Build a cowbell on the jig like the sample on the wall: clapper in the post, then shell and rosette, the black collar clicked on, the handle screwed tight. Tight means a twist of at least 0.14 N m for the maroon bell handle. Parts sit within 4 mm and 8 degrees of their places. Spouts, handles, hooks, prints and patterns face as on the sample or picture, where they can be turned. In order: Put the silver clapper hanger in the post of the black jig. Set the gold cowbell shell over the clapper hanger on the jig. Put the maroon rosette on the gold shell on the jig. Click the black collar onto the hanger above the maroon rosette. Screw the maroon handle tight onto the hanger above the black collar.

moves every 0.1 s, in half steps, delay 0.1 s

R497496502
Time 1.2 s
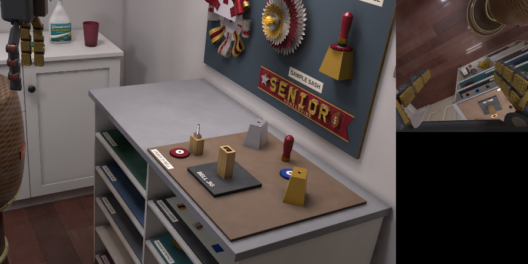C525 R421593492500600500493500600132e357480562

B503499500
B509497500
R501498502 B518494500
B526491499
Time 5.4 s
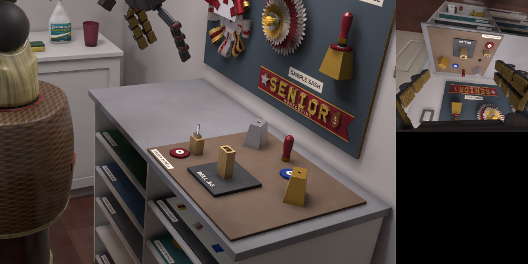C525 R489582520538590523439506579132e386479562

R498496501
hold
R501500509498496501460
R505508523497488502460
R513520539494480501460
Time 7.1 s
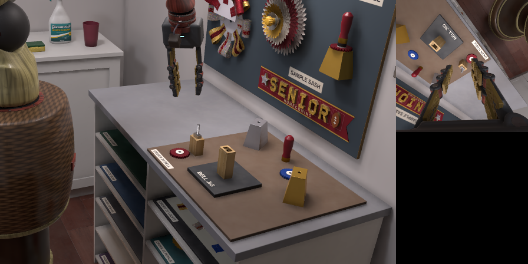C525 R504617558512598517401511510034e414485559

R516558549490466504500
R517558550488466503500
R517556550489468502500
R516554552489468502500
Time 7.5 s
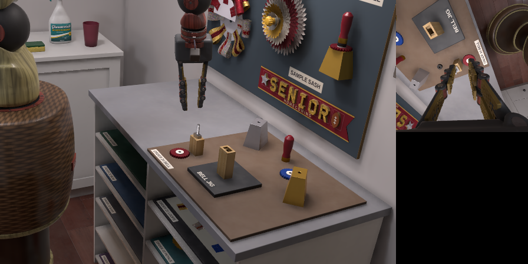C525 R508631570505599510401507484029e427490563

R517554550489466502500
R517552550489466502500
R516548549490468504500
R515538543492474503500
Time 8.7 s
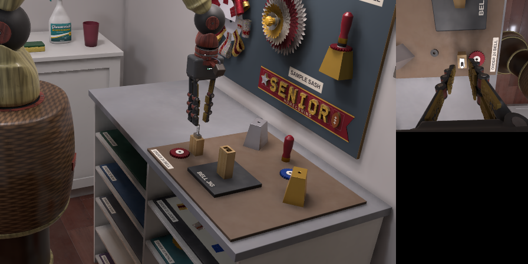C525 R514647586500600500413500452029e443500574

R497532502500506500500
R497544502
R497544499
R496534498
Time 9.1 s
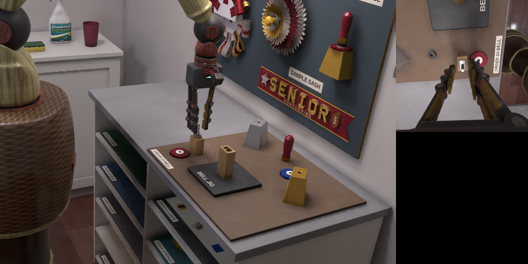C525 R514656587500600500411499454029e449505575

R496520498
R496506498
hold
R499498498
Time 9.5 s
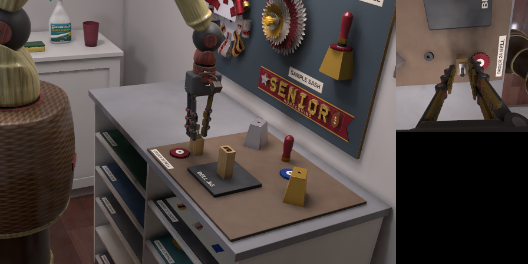C525 R514659586500600500411500454029e450507575

hold
hold
hold
R498494497
hold
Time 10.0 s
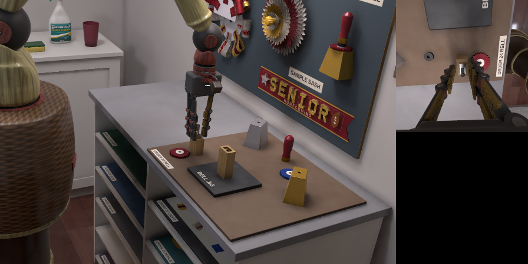C525 R514659586500600500411500454029e450507575

hold
hold
R499498498500500500471
hold
hold
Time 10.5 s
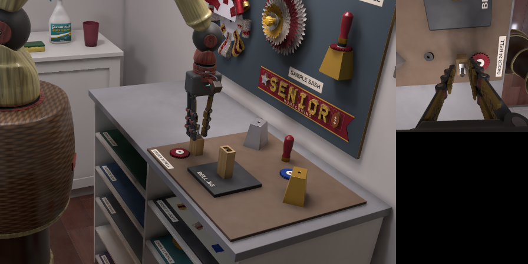C525 R514659586500600500411500454029e450507575

R498496497
hold
hold
hold
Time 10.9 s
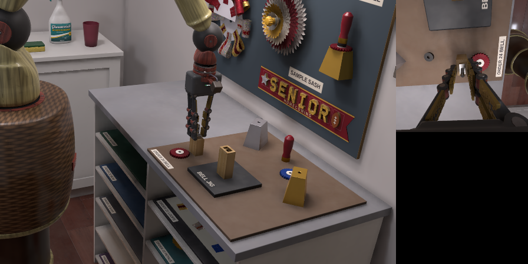C525 R514659586500600500411500454016e450507575

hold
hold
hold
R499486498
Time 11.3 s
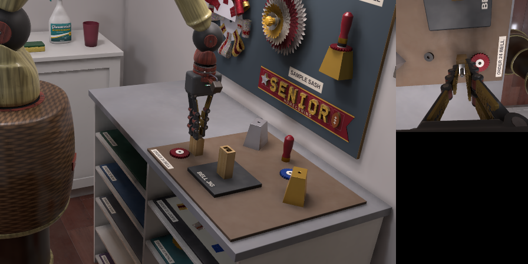C525 R514659586500600500411500454013e450507575

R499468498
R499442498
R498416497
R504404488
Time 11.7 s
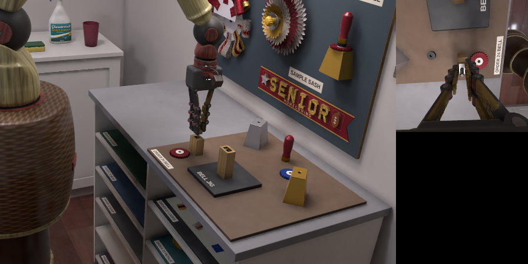C525 R514650586500600500411500454014e444501574

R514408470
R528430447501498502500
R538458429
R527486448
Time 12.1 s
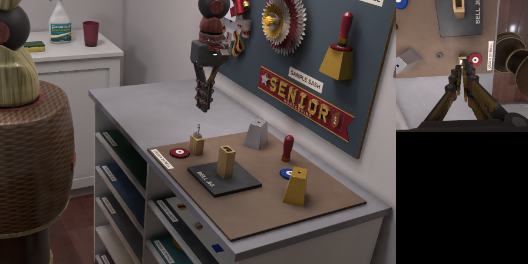C525 R518633578500600500412500453000e439496569

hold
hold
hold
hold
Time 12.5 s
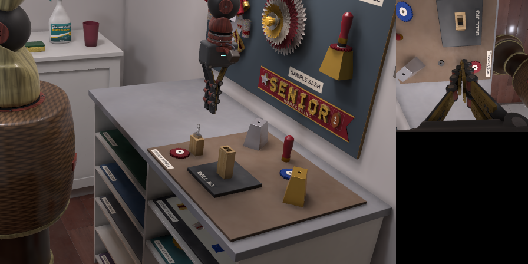C525 R521633574500600500412500453000e440496568

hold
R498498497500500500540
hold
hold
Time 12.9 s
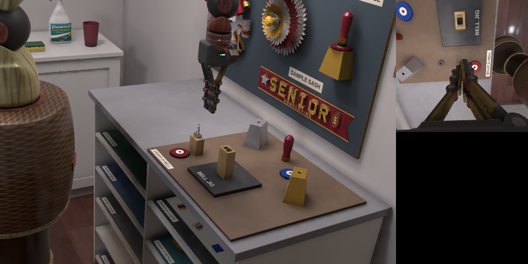C525 R521633574500600500412500453000e440496568

R499496498
hold
hold
hold
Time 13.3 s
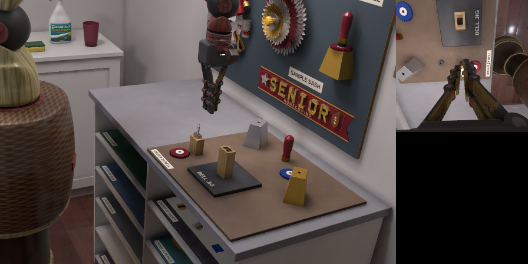C525 R521633574500600500412500453013e440496568

hold
hold
hold
hold
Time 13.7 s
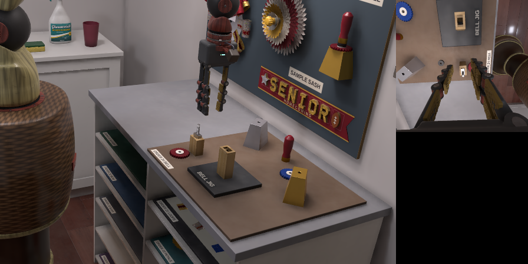C525 R521633574500600500412500453040e440496568

hold
R492506510500500500489
R483518522
R476540536500498500500
R472558546
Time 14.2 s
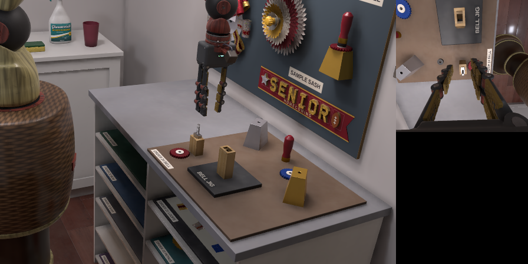C525 R519636577500600500412500453040e441498570

R474568542502498499500
R479570534502496499500
R487562517
R493552504
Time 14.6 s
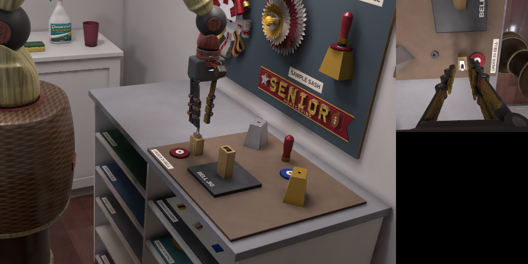C525 R514651586500600500413499451029e447504575

R498536497
R496522498
R496508498
hold
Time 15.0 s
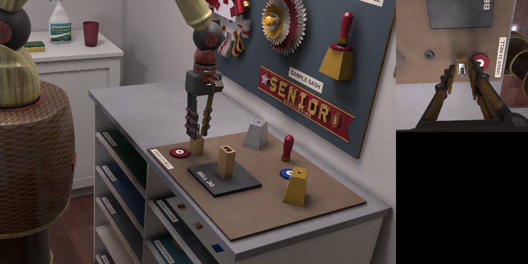C525 R514659586500600500413500451029e450507575

hold
hold
R501496497500500500471
hold
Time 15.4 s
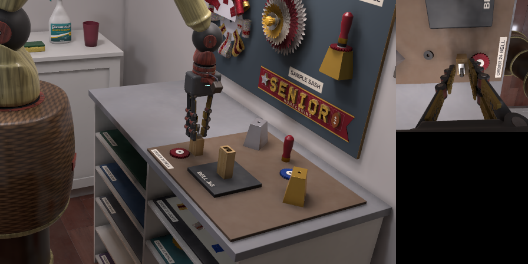C525 R514659586500600500413500451029e450507575

R499496498
hold
hold
hold
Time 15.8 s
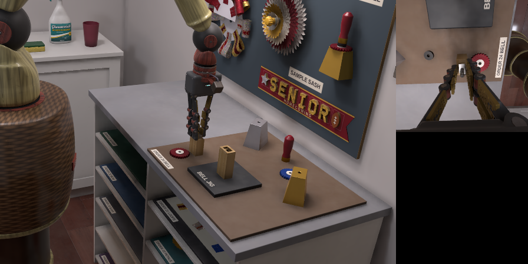C525 R514659586500600500413500451014e450507575

hold
hold
R499494498
R499478498
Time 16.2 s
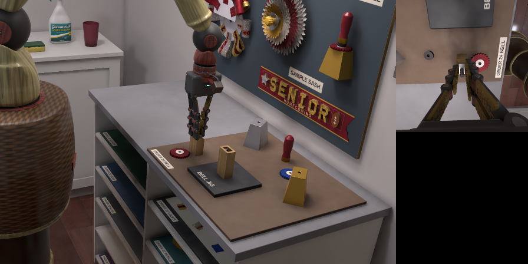C525 R514659586500600500413500451013e450507575

R499456498
R498428497
R499408494
R508404479
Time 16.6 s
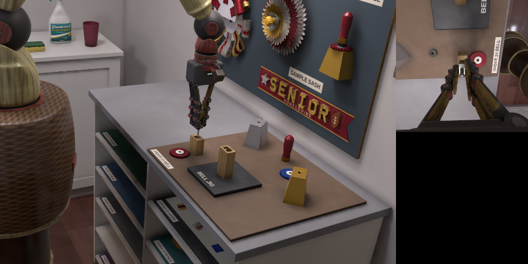C525 R514645586500600500413500451013e442500574

R521416461500502500500
R535444436
R546472415
R551494404
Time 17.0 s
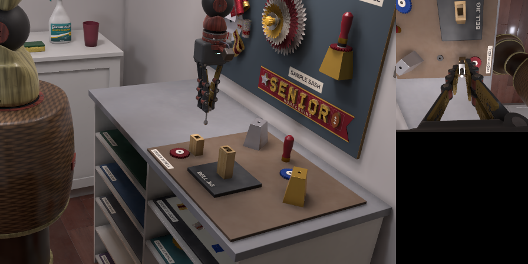C525 R521633574500600501413500452013e440497567

R549502405
R541506415
R535506428
R525502449499502498500
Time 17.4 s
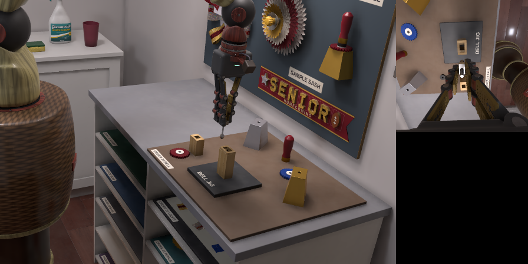C525 R531634555500600501413500452013e447501560

R517500466
R507498484
R500498496
hold
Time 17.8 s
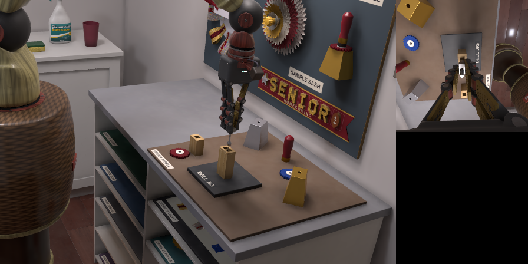C525 R533635551500600500412500452013e449502558

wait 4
R498496501
hold
hold
hold
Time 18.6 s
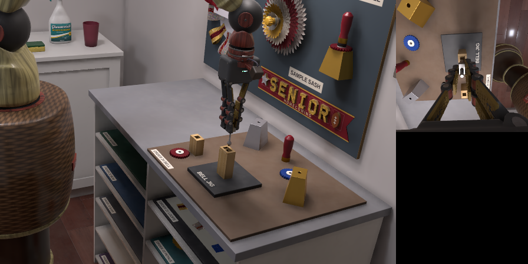C525 R533635551500600500412500452013e449502558

R496516500
R493534500
R494546499
R499546498
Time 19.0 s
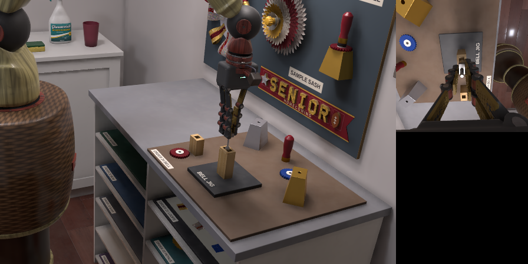C525 R533641551500600500412500452013e452505558

R497536499
R497520499
R497510499
R497508499
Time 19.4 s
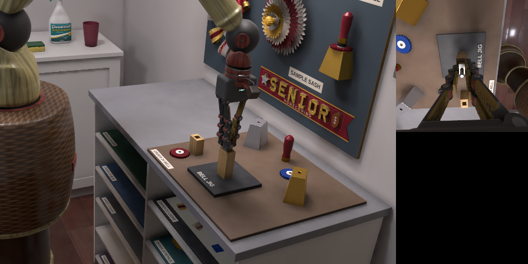C525 R533648551500600500412500452013e455508558

R497506499
R497506499
hold
hold
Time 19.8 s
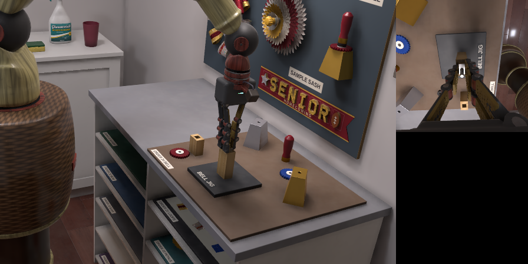C525 R533649551500600500412500452013e455509558

R497498499
R496496500
hold
R496500500
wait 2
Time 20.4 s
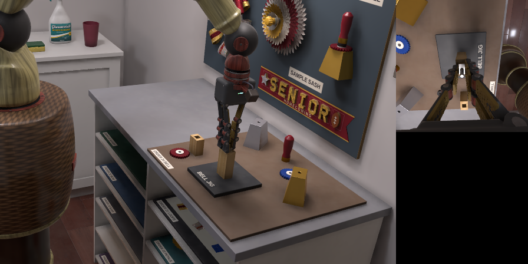C525 R533649551501600500412501452013e455508558

R497498502
R497496502
hold
R497500502
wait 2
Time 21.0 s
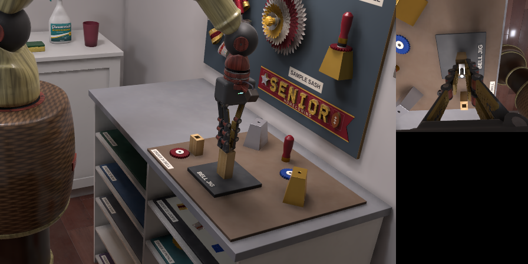C525 R533649551500600500412500452013e455508558

R497498502
R497496502
hold
R497500502
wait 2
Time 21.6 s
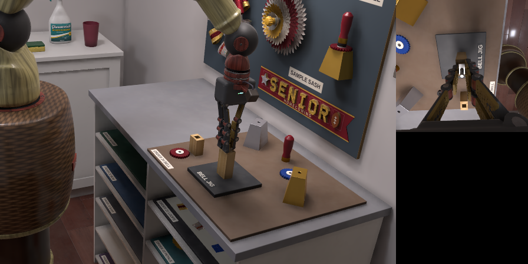C525 R533649551500600500412500452013e455508558

R497498502500500500540
R498498501500500500540
R498496501500500500540
R498496501500500500540
R498496501500500500540
R497496499500500500540
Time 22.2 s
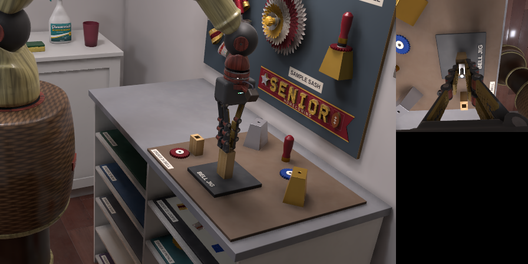C525 R533649551500600500412500452017e455508558

R497498499500500500536
hold
hold
hold
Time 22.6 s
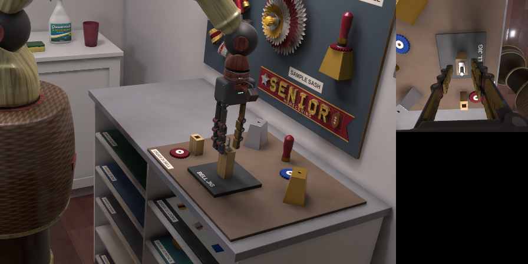C525 R533649551500600500412500452050e455508558

hold
hold
R499476498500508500500
R505454497500516500500
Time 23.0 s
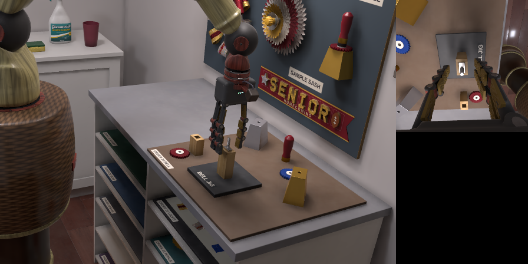C525 R533649551500600500412500453056e455508558

R521432492502524499500
R540424485502532499500
R567440475501536502500
R588468467501538502500
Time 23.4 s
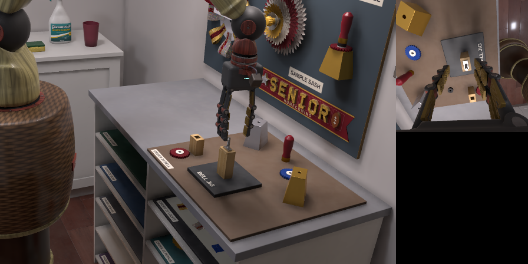C525 R539635549501600500404501472056e454506557

R597500463500538500500
R597520463500538500500
R592536466500538500500
R586544468499538498500
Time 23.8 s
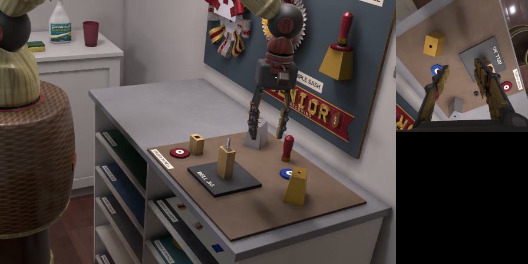C525 R560636541499600501400499500056e470520552

R574548471498534497500
R561548476498530497500
R544538484498522497500
R527526490501514497500
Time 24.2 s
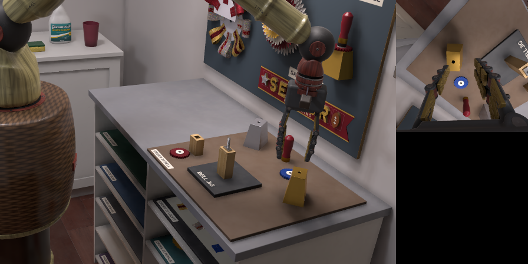C525 R576647535499600500403499524056e481537549

R511510495501506497500
hold
R497496502499500498500
hold
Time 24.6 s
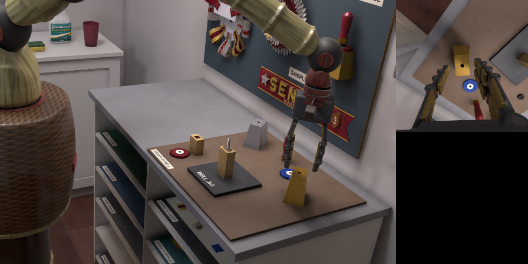C525 R579649534500600501404500529056e482539549

R497502502
R497518502
R497534502
R498538501
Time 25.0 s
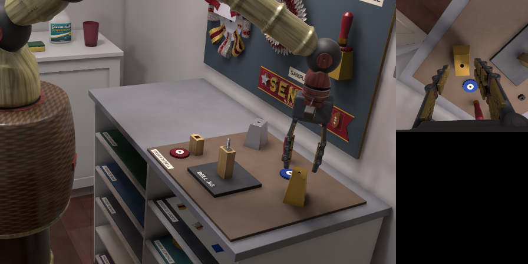C525 R579652534500600500404500529056e483541549

R498530501
R498514501
R497502502
hold
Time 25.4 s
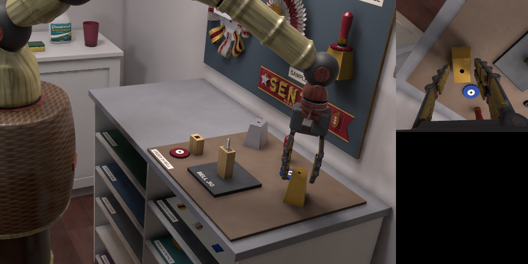C525 R579658534500600500404500529056e484543549

hold
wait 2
R497496499500500500460
R497496499500500500460
R498496501500500500460
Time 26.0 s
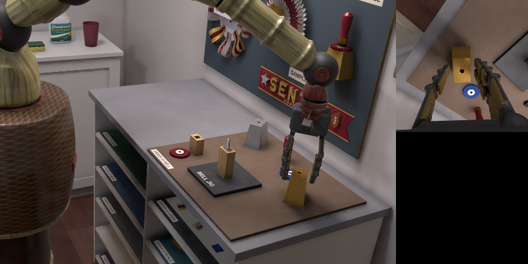C525 R579658534500600500404500529056e484543548

hold
R497496502
R496496500499500498460
R496496500499500498460
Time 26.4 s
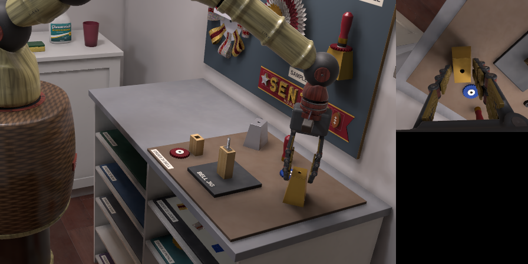C525 R579658534500600500404500529040e484543549

R498496501500500500490
R498496501500500500490
R498496501500500500490
R496486500500498500500
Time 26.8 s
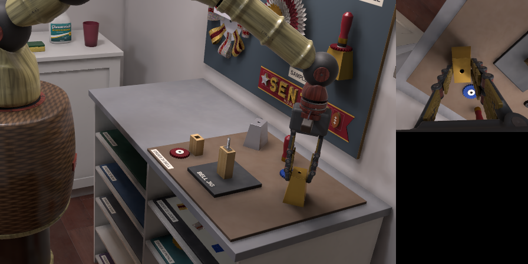C525 R579658534500600500404500529039e484543549

R496470500500494500500
R486448504500486500500
R471430511500476500500
R456420516500468500500
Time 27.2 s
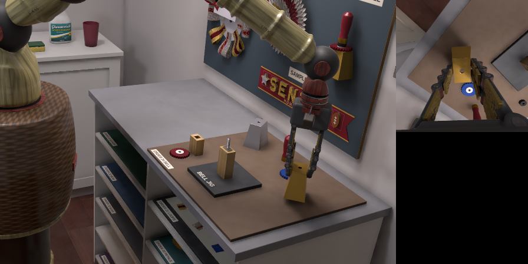C525 R577651535500600500402500521039e480535549

R444420521500466500500
R437428523499466503500
R432434523499466503500
R429442526501464502500
